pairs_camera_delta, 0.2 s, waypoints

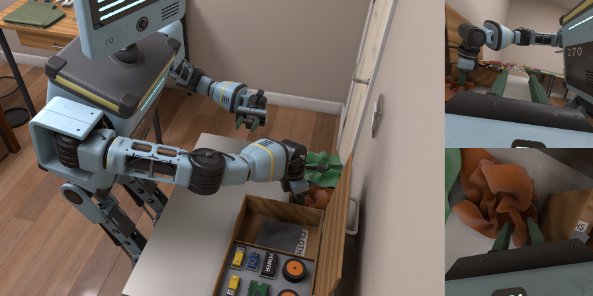R 249 184 1345, 20 82 54, 23 50 -84, 35. L 81 -74 1448, -27 45 -85, -96 -17 22, 44. Base. Camera 1096, -2 -73 -69

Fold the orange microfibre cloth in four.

R: position x=+0 y=+0 z=+0 grip=-35 | base forward=+0 left=+0 turn_left=+0.0
